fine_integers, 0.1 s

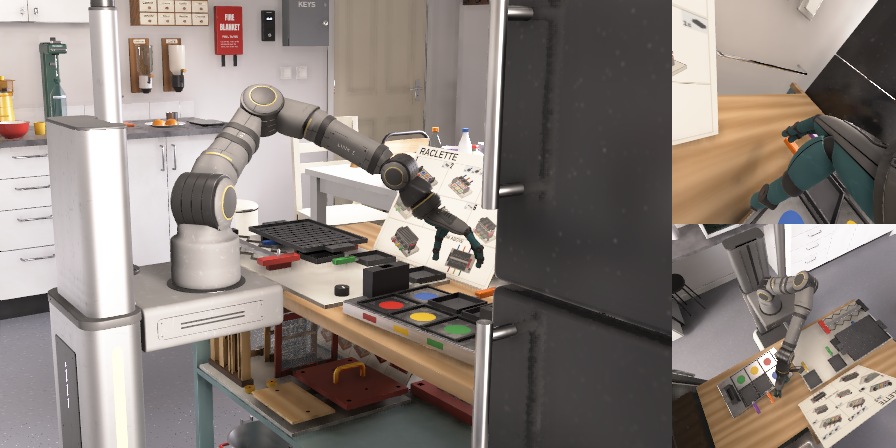R 538 -180 957, 20 8 -98, 46 -89 2, 81, tips 13 -8 104, 20 86 105, 6 87 105. Base. Camera -612 -1451 1409, 54 81 -22, 83 -56 0
53754,-17996,95742,-30015,-7269,-3415,8060,1284,-777,10363,1993,8592,10538,568,8707,10547,0,0,0

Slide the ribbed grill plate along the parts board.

53828,-10084,95708,-28942,-10445,-2649,8060,1318,-868,10351,1990,8716,10526,562,8806,10542,8,-15,3
